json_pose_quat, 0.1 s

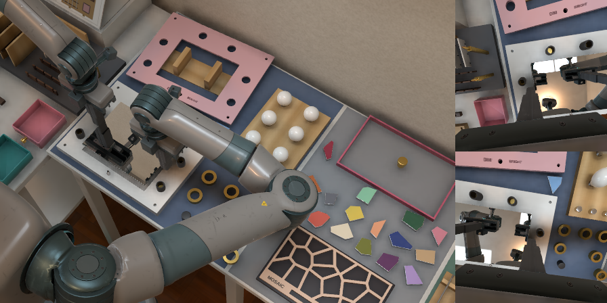R 451 -117 831, 0 -1 -100, -7 -100 1, 0. L 468 97 832, 1 2 -100, -7 -100 -2, 0. Base. Camera -73 -628 2226, 40 25 -88, 51 -86 -2
{"right": {"position": [0.451, -0.117, 0.831], "rotation": [0.007, 0.999, -0.036, 0.002], "gripper": 0.000}, "left": {"position": [0.468, 0.097, 0.832], "rotation": [0.008, -0.999, 0.035, -0.004], "gripper": 0.000}, "base": [0.000, 0.000, 0.000]}

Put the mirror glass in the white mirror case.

{"right": {"position": [0.447, -0.113, 0.819], "rotation": [0.000, 0.999, -0.035, 0.001]}, "left": {"position": [0.464, 0.094, 0.819], "rotation": [0.000, -0.999, 0.036, -0.002]}}
